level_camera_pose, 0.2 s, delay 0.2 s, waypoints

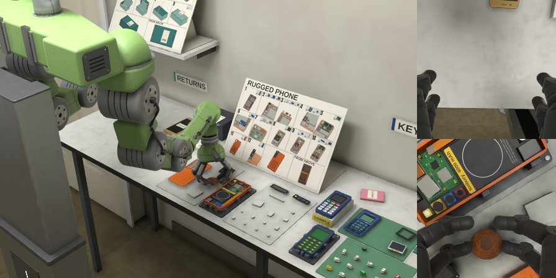R -15 1068 1523, 7 98 -20, -95 0 -32, 21, tips 18 -21 129, 18 15 127, -18 26 131, -18 -26 131. L -316 913 1819, 0 100 0, 75 0 -66, 126, tips 18 74 147, 18 -74 147, -18 -74 147, -18 74 147. Base. Camera 1077, -2 50 86, 100 3 0
R496767631507598480405500468021t500500500i500500500m500500500r500500500 L421728705500600500575500434126t500500500i500500500m500500500r500500500 B500500500

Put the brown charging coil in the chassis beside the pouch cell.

R498762629507598480405500468020m500490496r500510496
